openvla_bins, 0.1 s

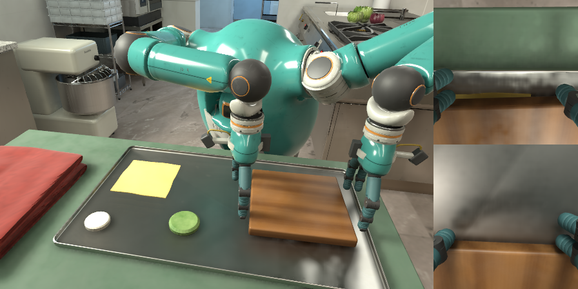R 52 96 625, -2 87 50, 3 -50 87, 99, tips 0 -59 146, 12 58 146, -12 58 146. L 280 113 599, -3 86 50, -22 48 -85, 100, tips 0 59 146, 12 -58 146, -12 -58 146. Camera 427, 2 -86 -50

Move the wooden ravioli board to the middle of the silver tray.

132 129 128 128 128 128 201 128 128 128 128 128 128 128 128 128 124 128 129 128 128 128 203 128 128 128 128 128 128 128 128 128
